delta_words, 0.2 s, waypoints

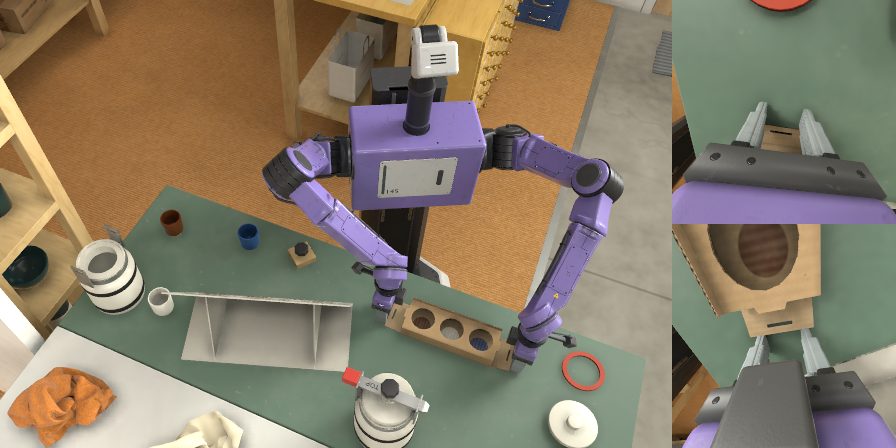R 123 1473 794, 0 100 0, -38 0 -92, 47. L 450 1472 658, 1 100 0, -38 0 -92, 47. Base. Camera 1485, 0 81 59, 100 0 0

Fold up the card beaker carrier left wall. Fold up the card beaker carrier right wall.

R right 4 up 10 near 3 tipaway 0 close 1 L left 5 up 9 away 2 tipaway 0 close 1 B500500500
